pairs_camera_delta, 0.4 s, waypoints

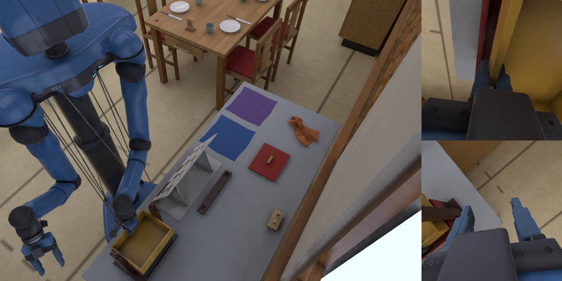R -577 457 1100, 26 90 36, -90 37 -25, 61. L -365 402 1351, -8 67 73, 83 45 -32, 12. Base. Camera 1531, 0 -58 -82

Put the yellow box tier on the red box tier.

R: position x=+0 y=+0 z=+0 | L: position x=-17 y=-8 z=+8 rotation rx=-0.2 ry=+0.2 rz=-0.1 grip=-12 | base forward=+0 left=+0 turn_left=+0.0
